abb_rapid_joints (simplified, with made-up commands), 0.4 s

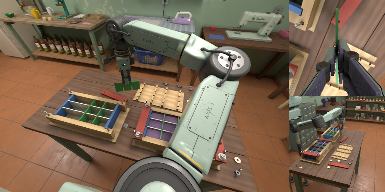R joints 25 110 -80 101 -69 96 -36, 649 231 167, 0 0 -100, 91 42 0, 3. Torso joints 618. Base. Camera 232 21 547, 65 18 -74, 27 -96 0
MoveAbsJ [25.2,109.5,-79.6,101.0,-68.9,95.9,-36.0], v10, fine, tool0;
g_MoveTo 2.9;
Set_torso [618.3];
Set_base [0.0,0.0,0.0];

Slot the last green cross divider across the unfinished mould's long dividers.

MoveAbsJ [13.6,108.9,-78.8,101.3,-68.9,96.6,-47.2], v300, fine, tool0;
g_MoveTo 0.0;
Set_base [-0.2,-0.1,0.0];
